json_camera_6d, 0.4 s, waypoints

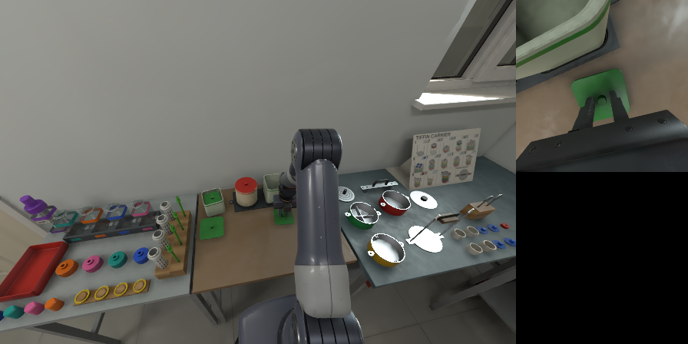R 124 202 892, 0 75 67, 100 -5 6, 30. Base. Camera 769, 0 -74 -67
{"arm": {"position": [0.124, 0.202, 0.892], "rotation": [-0.073, -0.664, 0.744, 0.997, -0.047, 0.056], "gripper": 0.030}, "base": [0.000, 0.000, 0.000]}

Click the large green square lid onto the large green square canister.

{"arm": {"position": [0.123, 0.202, 0.891], "rotation": [-0.073, -0.664, 0.744, 0.997, -0.047, 0.056], "gripper": 0.007}, "base": [0.000, 0.000, 0.000]}
